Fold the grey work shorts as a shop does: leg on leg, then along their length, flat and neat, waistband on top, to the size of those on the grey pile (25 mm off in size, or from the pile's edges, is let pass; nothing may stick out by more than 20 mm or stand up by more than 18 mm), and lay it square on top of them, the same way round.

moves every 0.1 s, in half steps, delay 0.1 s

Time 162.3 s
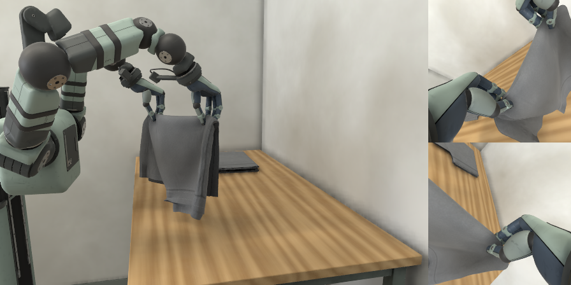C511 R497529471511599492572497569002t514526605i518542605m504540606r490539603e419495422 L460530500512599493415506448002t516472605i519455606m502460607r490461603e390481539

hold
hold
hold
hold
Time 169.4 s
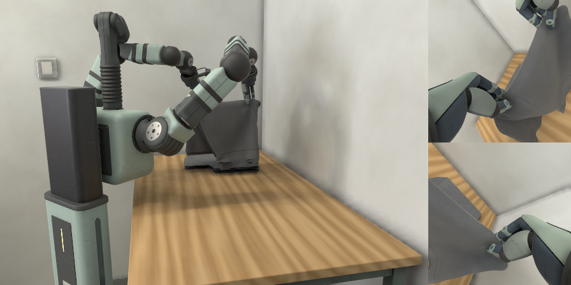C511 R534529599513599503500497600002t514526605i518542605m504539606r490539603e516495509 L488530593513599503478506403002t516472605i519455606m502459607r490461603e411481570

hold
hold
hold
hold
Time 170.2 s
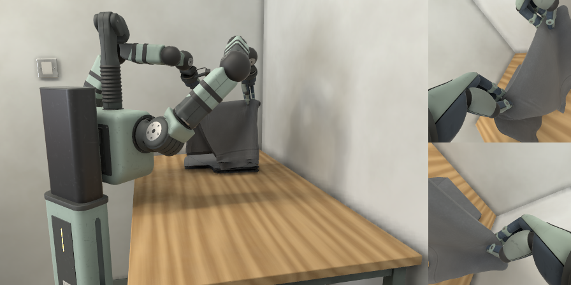C511 R534529599513599503500497600002t514526605i518542605m504539606r490539603e516495509 L488530593513599503478506403002t516472605i519455606m502459607r490461603e411481570

hold
hold
hold
hold
hold
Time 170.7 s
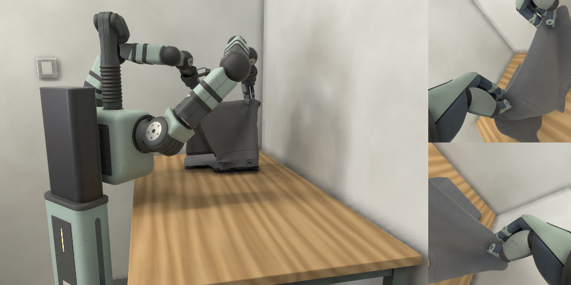C511 R534529599513599503500497600002t514526605i518542605m504539606r490539603e516495509 L488530593513599503478506403002t516472605i519455606m502459607r490461603e411481570

R497506503 L497504503
R496514507498500499500 L495512509498500499500
R497518512 L495516511
R498518514498500499500 L496518514498500499500
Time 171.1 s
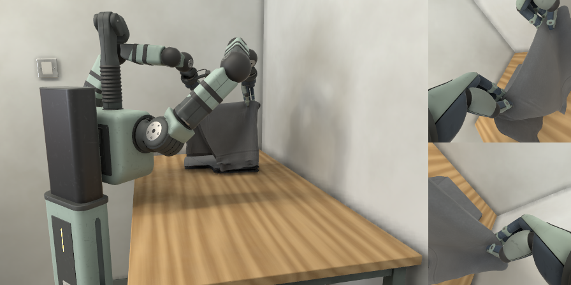C511 R534531600513599502500498600002t514526605i518542605m504539606r490539603e516495510 L488532594513599502478505403002t516472605i519455606m502459607r490461603e411481572

R497518512499500498500 L496518514498500499500
R497518512499500498500 L494518513498500499500
R496518514498500499500 L494518513
R498520516498500499500 L494520515497502497500
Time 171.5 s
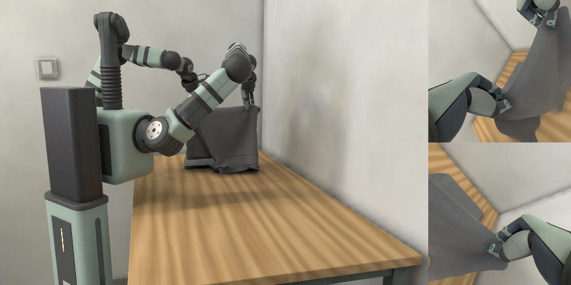C511 R534536603514599501500499600002t514526605i518542605m504539606r490539603e517496512 L488536597514599501478504403002t516472605i519455606m502459607r490461603e411481576

R498520516496502499500 L495520517
R497520518 L495520517498500499500
R497520518499500498500 L493520517498500499500
R497522518499500498500 L495522517498500499500
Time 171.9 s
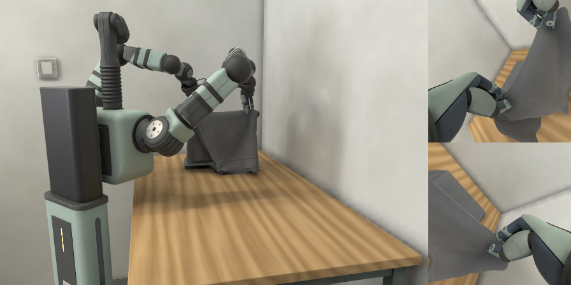C511 R534541607514599499501501600002t514526605i518542605m504539606r490539603e517497516 L488541601515599499477503403002t516472605i519455606m502459607r490461603e411482581

R497522520 L495522519496500499500
R497520520496500499500 L494522521
R494522521 L492522523498500499500
R494522523498500499500 L491522525496500499500
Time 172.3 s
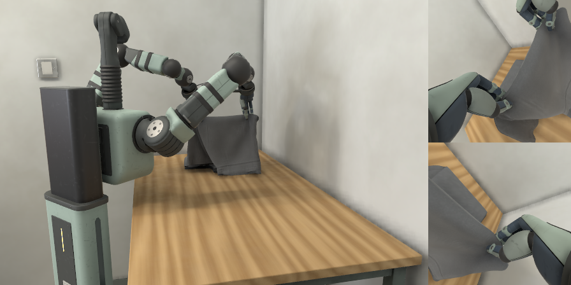C511 R534546612515599497501503600002t514526605i518542605m504539606r490539603e517498521 L488546605515599497477501403002t516472605i519455606m502459607r490461603e411483587

R495522526496500499500 L491522525
R495522528 L493524527496500499500
R493524527497500497500 L492524529
R493524527 L491522527496500499500
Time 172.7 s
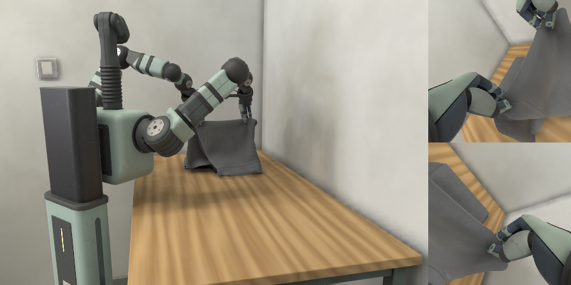C511 R533552618515599494501505600002t514526605i518541605m504539606r490539603e517499527 L487552611516599494477498403002t516472605i519455606m502459607r490461603e411484593

R493522527498500499500 L491522527
R493522527496500499500 L490522528498498501500
R495520528 L490522528496500499500
R493522527498500499500 L490522528496500499500
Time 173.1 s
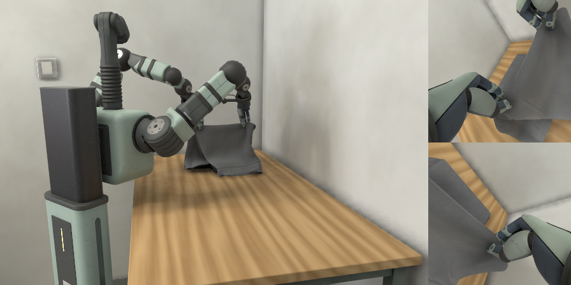C511 R532557624516598492501508600002t514526605i518541605m504539606r490539603e515501535 L486557617516598492477496403002t516472605i519455606m502459607r490461603e410486598

R493520527496500499500 L490522528
R493520525 L491520527496500499500
R493520525499500498500 L491520525496500499500
R496520524497500497500 L491520525
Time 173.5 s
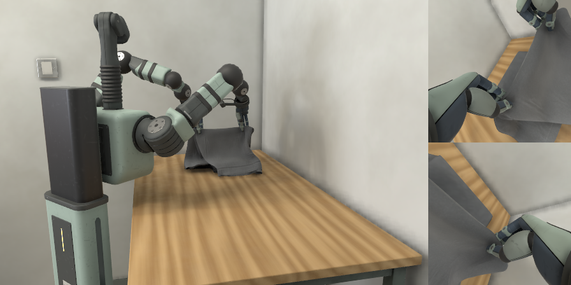C511 R531562630516598490501510599002t514526605i518541605m504539606r490539603e513503542 L485562623517598489477494403002t516472605i519455606m502459607r490461603e409488604

R496520522 L493520525498500499500
R496518522498500499500 L494518523496500499500
R496518522496500499500 L492518523
R494518521 L492518523498500499500
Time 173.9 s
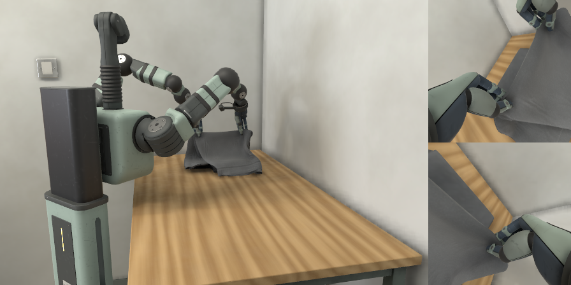C511 R530567635517598487501513599002t514526605i518541605m504539606r490539603e510506549 L484567629517598488477492403002t516472605i519455606m502459607r490461603e409491609

R494516521499500498500 L492518521496500501500
R497516520499500498500 L494516521
R497516518498500499500 L494514521498500499500
R497516518496500499500 L493516519498500499500
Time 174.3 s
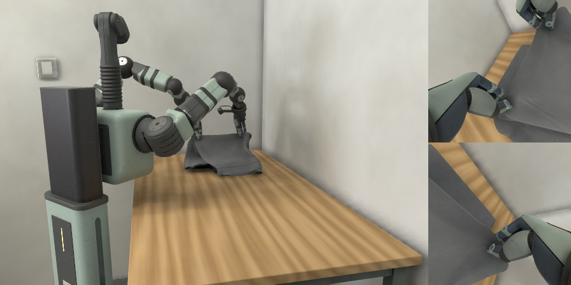C511 R530571640517597485501515599002t514526605i518541605m504539606r490539603e507510555 L484571634517597486477490403002t516472605i519455606m502460607r490461603e408493613

R495514517 L493516519498500499500
R496514515498500499500 L493514519496500499500
R498512516498500499500 L493512517
R498512516 L494512515498500499500
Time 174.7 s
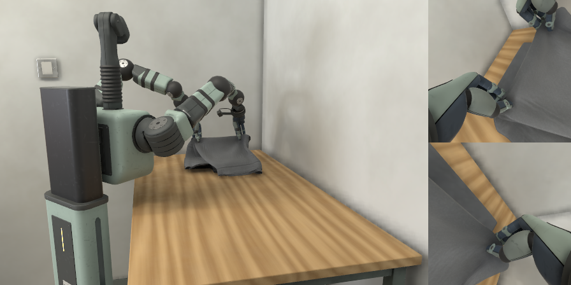C511 R529575644517597483501517599002t514525605i518541605m504539606r490539603e504513561 L483575638518597483477488404002t516472605i519455606m502460607r490461603e407496616

R496510514498500499500 L494512515
R497510512 L496510515498500499500
R497510512499500498500 L496510515
R497510510 L494510513498500501500
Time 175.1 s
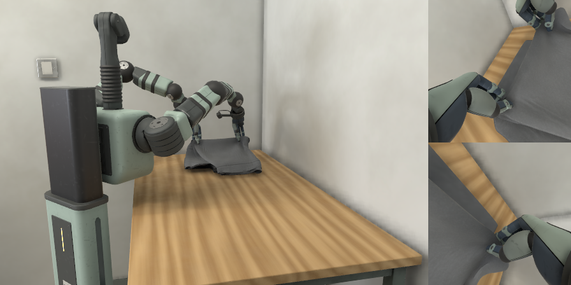C511 R528577648518597482501518598002t514525605i518541605m504539605r490539603e500518566 L482577641519597482476486404002t516472605i519455606m502460607r490461603e407498619

R498504506498500499500
L496500501
R499498496
hold
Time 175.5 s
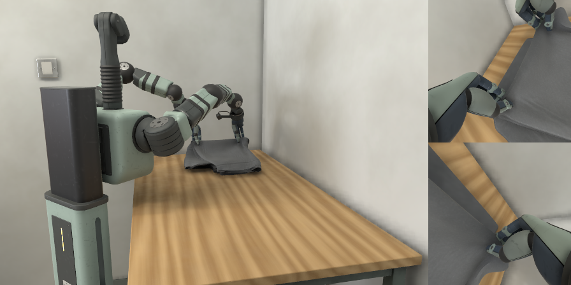C511 R528579650518596481501519598002t514525605i518541605m504539606r490539603e497521569 L482579643518596481477485404002t516471605i519455606m502460607r490461603e407499620

hold
hold
R500498492 L499498498 B501501500
R501498488 L498498493 B502502500
R502498486 L499498489 B503503500
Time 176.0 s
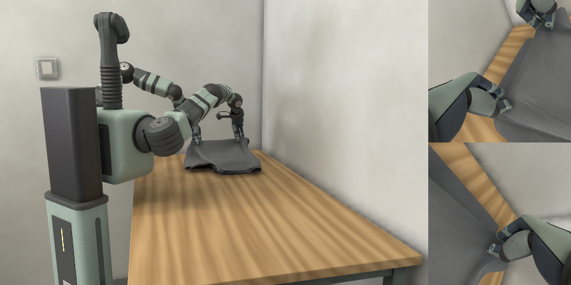C511 R528579649518596481501519598002t514525605i518541605m504539605r490539603e498520569 L482579643518597481477486404002t516472605i519455606m502460607r490461603e407499620

R502498484 L500498485e505506503 B504505500
R503498480 L501498482e506506502 B506506500
R504498478 L501500480e507502496 B507507500
R505498474 L502500478 B507509500
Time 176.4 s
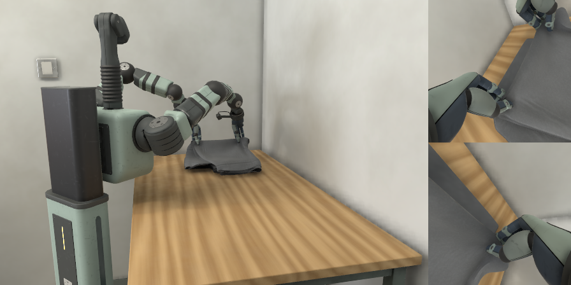C511 R528579649518596481501519598002t514525605i518541605m504539605r490539603e500518568 L482579643518596481477485404002t516472605i519455606m502460607r490461603e407499623

R506498470 L503498474 B508510500
R504496470 L501496471 B509510500
R504498468e528496474 L502498469 B510511500
R507500467 L502500468500500500500 B510511500
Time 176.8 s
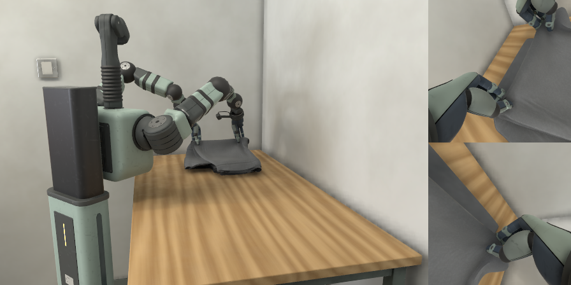C511 R528579649518596481501519598002t514525605i518541605m504539605r490539603e504514568 L482579643518597481477485404002t516472605i519455606m502460607r490461603e407498626

R507498467 L502498468 B510511500
R505496464 L502496468 B511512500
R505496464 L502496468 B511512500
R504498468 L502498468 B511512500
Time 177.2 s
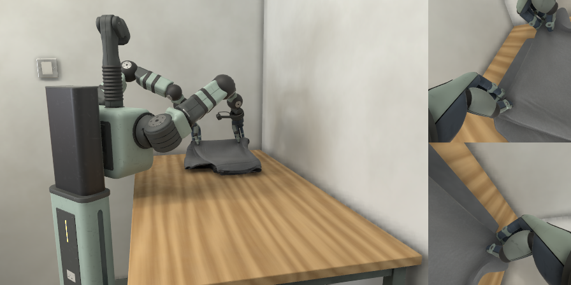C511 R528579649518596481501519598002t514525605i518541605m504539606r490539603e508512568 L482579643518596481477486404002t516471605i519455606m502460607r490461603e408497630

R504498468 L502500468 B510511500
R504498468 L502498469 B509511500
R504496470 L501498471 B509510500
R503496472 L501498473 B509509500
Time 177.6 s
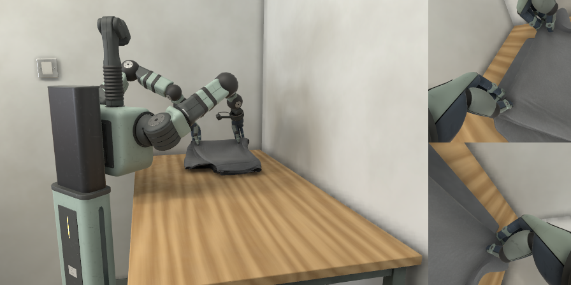C511 R528579649518596481501519598002t514525605i518541605m504539605r490539603e511510568 L482579643518596481477486404002t516471605i519455606m502460607r490461603e409496633

R504498476 L501498480 B507508500
R503498480 L501498482 B506508500
R501496482 L499498481 B505506500
R500496485 L498498485 B504505500
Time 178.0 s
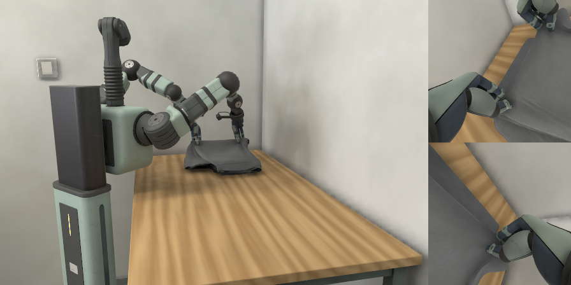C511 R528579649518596481501519598002t514525605i518541605m504539605r490539603e512509568 L482579643518596481477486404002t516471605i519455606m502460607r490461603e410496636

R501498490 L499498489 B503503500
R500498494 B502502500
hold
hold
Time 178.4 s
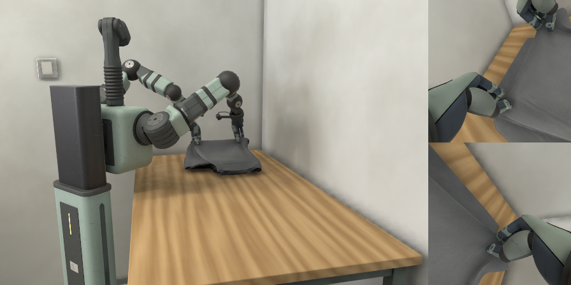C511 R528579649518596481501519598002t514525605i518541605m504539605r490539603e512509568 L482579643518596481477485404002t516471605i519455606m502460607r490461603e410496637

hold
R497502505496500499500 L497502505496500499500
R495506511492500498500 L495508511492500498500
R496510515490500497500 L494510515490500497500
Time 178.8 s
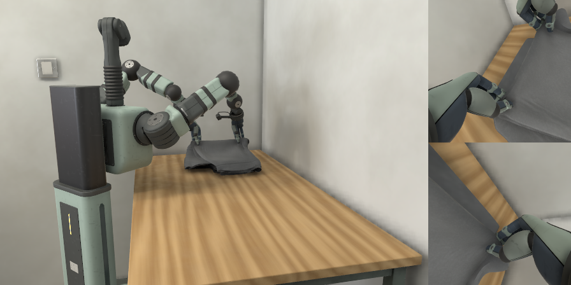C511 R528579650519596479501521598002t514525605i518541605m504539605r490539603e512509570 L482579643519596479477484404002t516471605i519455606m502460607r490461603e410496638

R496510514490500497500 L493510517490500499500
R496510514488500497500 L494510515488500499500
R496510515488500497500 L494512515488500497500
R495512517486500496500 L493512519486500496500
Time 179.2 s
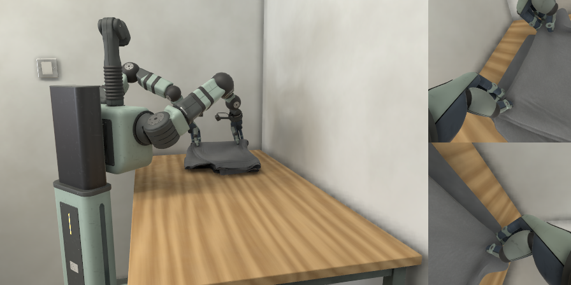C511 R528582653520594471502529596002t514525605i518541605m504539605r490539603e507510577 L482582647520594471476476406002t516471605i519455606m502460607r490461603e408498643

R495512519486500496500 L492512521486500498500
R497512520486500498500 L492512521486500498500
R497512518486500498500 L494512521486500496500
R497512518486500496500 L493512519486500496500
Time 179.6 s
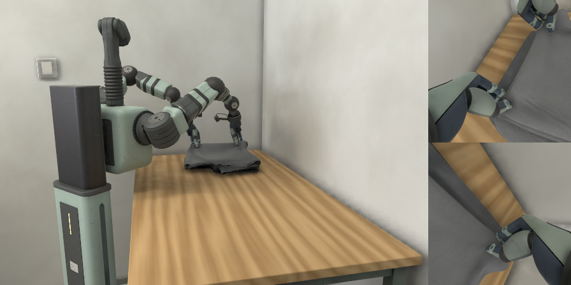C511 R527585657521590461502539592002t514525605i518541605m504539605r490539602e500514588 L481585651522590462476467409002t516471605i519455606m502460607r490461603e404502649

R495510517486500496500 L493512519486500498500
R498510516486500496500 L493510517486500498500
R498508516489500495500 L495508517488500497500
R496506514491500495500 L494508515488500497500i497524488
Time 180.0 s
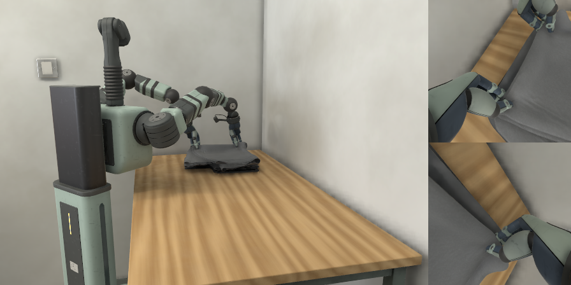C511 R527588661523585452503548588002t514525605i518541605m504539605r490539603e489524600 L480587655524585453475459412002t516471605i519455606m502460607r490461603e401506655

R495504511490500497500e472562528 L494506513490500499500
R495504509490500497500e482560520 L494506513492500500500
R497504505492500498500 L495506509492500498500
R498502499 L497502505
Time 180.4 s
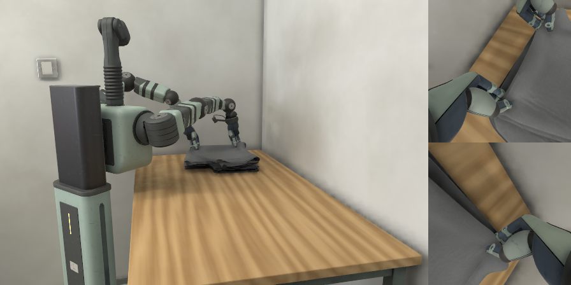C511 R526589664524581447504554584002t514525605i518541605m504539605r490539602e482535606 L480589657525581447475453416002t516471605i518455606m502460607r490461603e399509658

R499500496499500498500
hold
R500500494500500500500
hold
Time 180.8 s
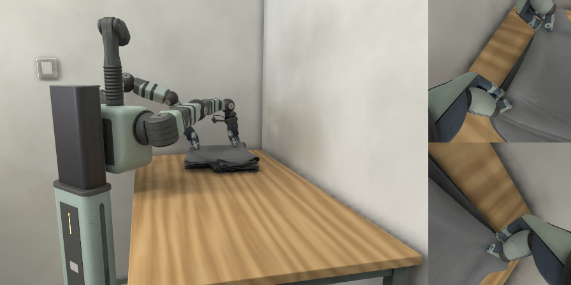C511 R526589665525580446504555583002t514525605i518541605m504539605r490539602e482537606 L480589658526580446474452416002t516471605i518455606m502460607r490461603e398510659

hold
R502500494502500501500 L497500503
R501500496504500501500 L498500506501502502500
R501500498506500502500 L498500508
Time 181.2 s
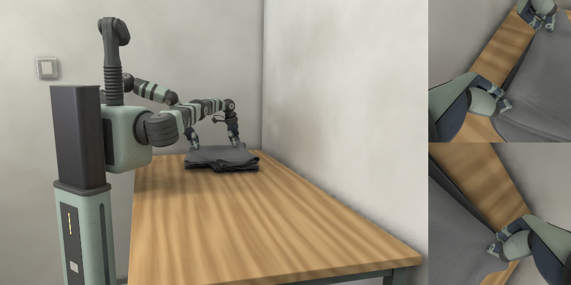C511 R526589665525581446504554584002t514525605i518541605m504539605r490539602e482537606 L480589659526580446474452416002t516471605i518455606m502460607r490461603e398510659

R501502498508500500500 L497502510504500501500
R499502498508500500500 L495502509504500501500
L496500507
R499498496502500501500
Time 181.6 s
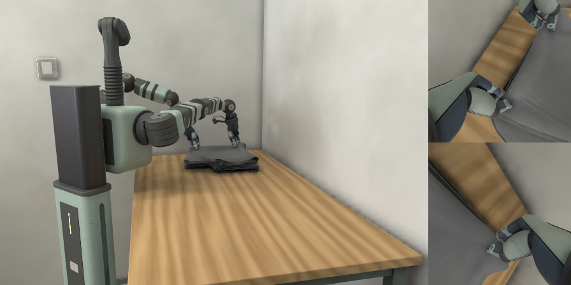C511 R526590666524584451503550586002t514525605i518541605m504539605r490539602e482536606 L480590660524582448474454415002t516471605i518455606m502460607r490461603e398510659

hold
hold
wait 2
R497500497t503534484i497480489m500490494 L496500501502500501500t501467484i498523489m502511493
Rt501524491i499491495m500499497r499506501 Lt499479492i499512495m501502496r499494501
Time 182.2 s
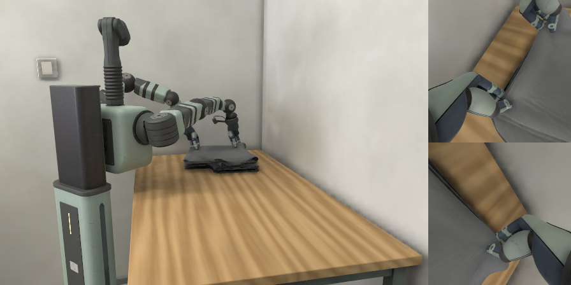C511 R526590666524584451503550587002t514525605i518541605m504539605r490539602e483536606 L480590661524582448474454415002t516471605i518455606m502460607r490461603e398510659

R497500497t499505498i500509501m499511500r499515501 Lt497498498i500496499m501489498r499485500
R497500497502500499500t498494500i500517500m499518500r499518500 L496498499t497510500i500488500m500484499r499482500
Rt498491500i499516500m499515499r501514499 Lt496512500i500486498m501486499r500488499
Rt498490500i498515498m500513499 Lt497512500i500487498m500488499r501492499
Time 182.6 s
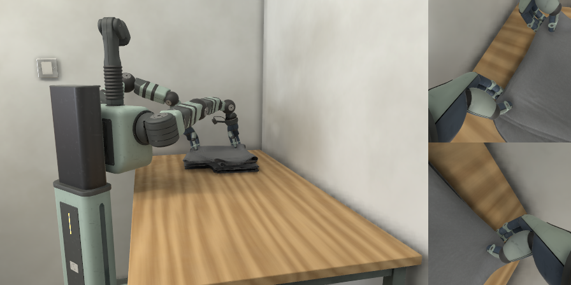C511 R526590667525584452504549587016t514524604i518552606m503552605r489554603e482536606 L479590661524582448474454415015t514475604i518447606m503447606r488446603e398510659

Rt499496500i499506500m500506500r501505499 Lt499506500i500494499m500495500r501495500
R498498493i500501500m500502500 Lt500501500i500499500m500498500
Rt500501500 Li500502500r500498500
R497498495m500499500 Li500502500
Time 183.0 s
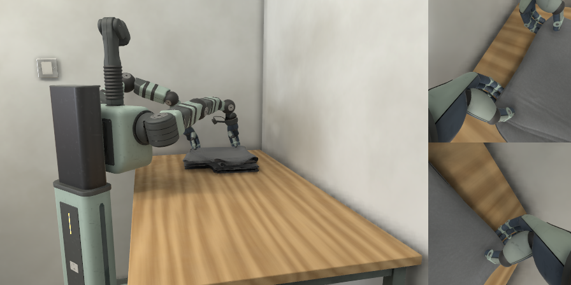C511 R526590667525584452504549587030t512518604i517561605m503561605r490560602e482536606 L479590661524582448474454415031t512482604i518438605m503440605r489440602e398510659

R496494499 L499494502502498501500t500499500
R495490503504500501500 L498490506504498501500
R495486503506500502500 L498486508504500501500
R497482503506500502500 L498482508504502501500
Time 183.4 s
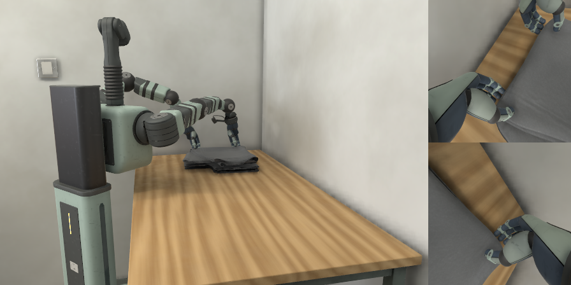C511 R525589668524585453504548588029t512519604i518560605m503560605r490560602e482536606 L479589662524583450475455414029t513481604i518440605m503440605r489440602e398509658

R497480503508500502500 L498480508504500501500
R498478501508500502500 L498478508506500502500
R498476499508502502500e506480493 L497474505506500500500
R497472497510502503500e509470490 L495472503506502500500
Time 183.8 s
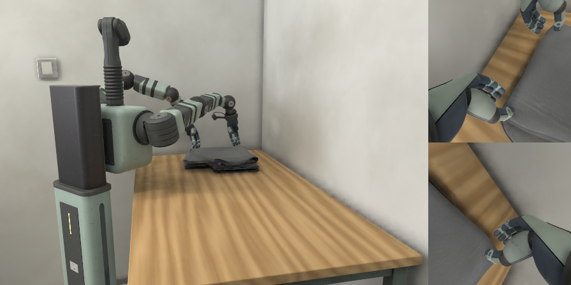C511 R525585670523588457503543590029t512519604i518560605m503560605r490560602e482534606 L479585665523585453475458413029t513481604i518440605m503440605r489440602e398507657

R498466491509500505500 L494468498506506502500
R500464484507500506500 L493462494506510502500
R504460476506502508500 L489460489506512502500
R506458470506502510500 L485458486506512502500
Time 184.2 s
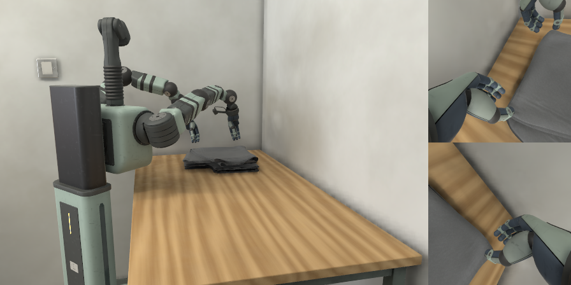C511 R525578668519591462502538593029t512519604i518560605m503560605r490560602e485527603 L477577664520587455471462412029t513481604i518440605m503440605r489440602e396502654

R505456464506502510500 L484456483506512502500
R505456460506502508500 L482454483508512502500
R505458458506502510500e529468468 L482458481506514502500
R507462456505502512500e529474468 L485460479505516503500
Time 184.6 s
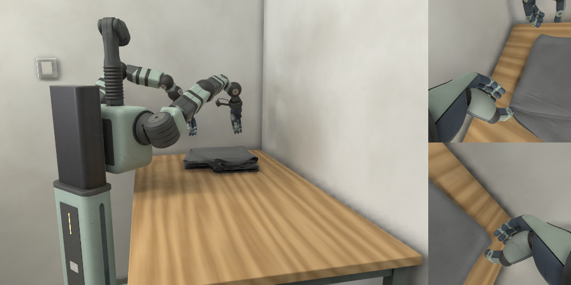C511 R527568662512593467501534594029t512519604i518560605m503560605r490560602e491517596 L474568661515589458463466414029t513481604i518440605m503440605r489440602e392496651

R507466456503502511500e532472459 L485466477505518503500
R506470454503502511500e533468453 L486468476503518503500
R505470452503502511500 L486468474503516503500
R507472452503502511500 L486472474503516503500
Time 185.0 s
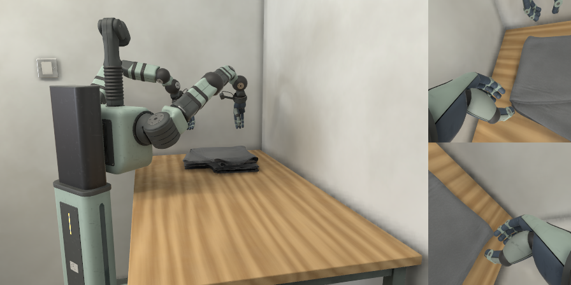C511 R528561653504595469500531595029t512519604i518560605m503560605r490560602e498510586 L470561656508591459453467418029t513481604i518440605m503440605r489440602e388492648

R506478454503502511500 L486476474503516503500
R506480456502502509500 L488478474502514501500
R505482458502502509500e519484460 L490482475502512501500
R504484462502502509500 L490484477501512502500
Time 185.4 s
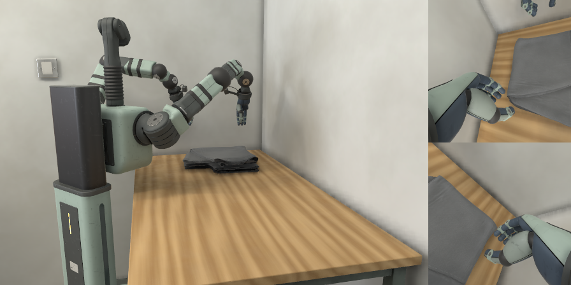C511 R530556643497596471499529596029t512519604i518560605m503560605r490560602e505506576 L468556651502592461444469423029t513481604i518440605m503440605r489440602e385489645

R503488466502502507500 L491486481501510502500
R501490471501500504500 L494490484502506501500
R500494484 L496494491502504501500
hold
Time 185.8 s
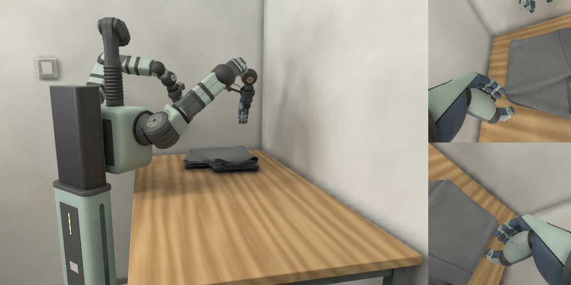C511 R531553637492596472498528596029t512519604i518560605m503560605r490560602e508503568 L467553647499593462440469426029t513481604i518440605m503440605r489440602e383487643

R496498499
hold
hold
L497498497
hold
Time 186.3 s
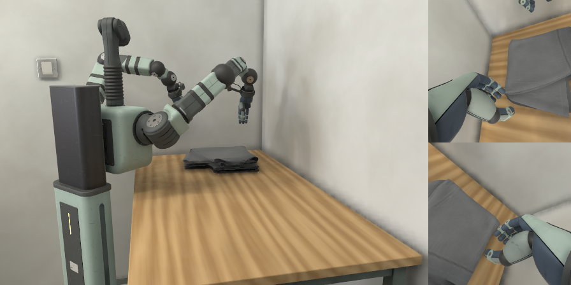C511 R531553637492596472498528596029t512519604i518560605m503560605r490560602e508503567 L467553647498593462439469427029t513481604i518440605m503440605r489440602e383487643

R496500499
hold
hold
R497498497
hold
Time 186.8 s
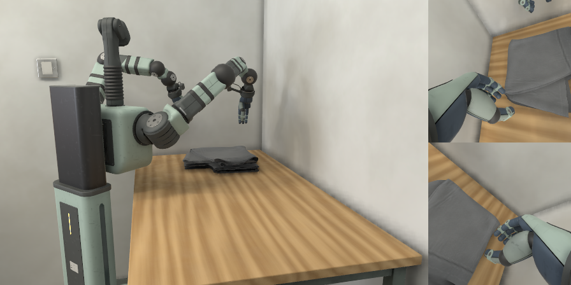C511 R531553637492596472498528596029t512519604i518560605m503560605r490560602e508503567 L466553647498593462439469427029t513481604i518440605m503440605r489440602e383487642

hold
Re494488492
Re487476486
Re485476488
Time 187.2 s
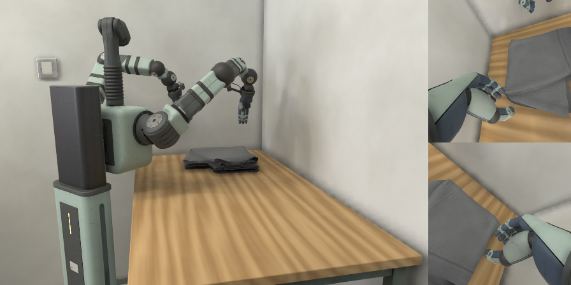C511 R531553637492596472498528596029t512519604i518560605m503560605r490560602e508502566 L467553647498593462439469427029t513481604i518440605m503440605r489440602e383487642

Re484480490
Re483482493
Re485482496
Re484484498
